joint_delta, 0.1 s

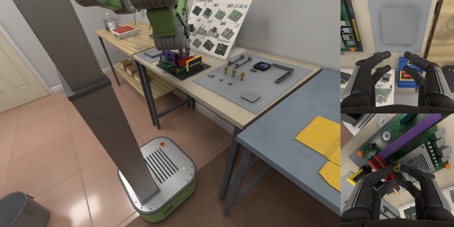R joints -43 6 20 84 125 142 113, 388 92 874, 0 0 -100, 57 82 0, 12, tips 18 -14 145, 18 14 146, -18 8 145, -18 -6 145. L joints 28 -12 69 52 125 141 5, 460 398 952, 0 0 -100, 4 100 0, 28, tips 18 22 146, 18 -22 147, -18 -23 147, -18 22 146. Torso joints 774. Base. Camera -132 -549 1193, 37 65 -66, 80 -59 -13

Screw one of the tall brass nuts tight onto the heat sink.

R496501517474511486333501t499500500i500500500m500500499r500499500 L500501499500500499500499i500501500m500500500r500500500 B500500500
